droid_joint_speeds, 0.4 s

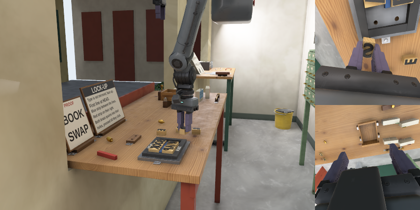R joints -30 139 41 111 -73 38 147, 446 -294 550, 0 0 -100, 0 -100 0, 94. L joints 14 85 -84 116 -24 -29 -8, 143 420 67, 0 0 -100, 94 -34 0, 23. Torso joints 731. Base. Camera -73 1505 395, 28 -94 -21, -96 -29 -1

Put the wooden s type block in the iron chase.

[0.00, 0.00, 0.00, 0.00, 0.00, 0.00, 0.00, 0.00, 0.05, 0.06, 0.03, -0.15, -0.06, 0.21, -1.70, 1.00, 0.000, 0.000, 0.000, 0.000]
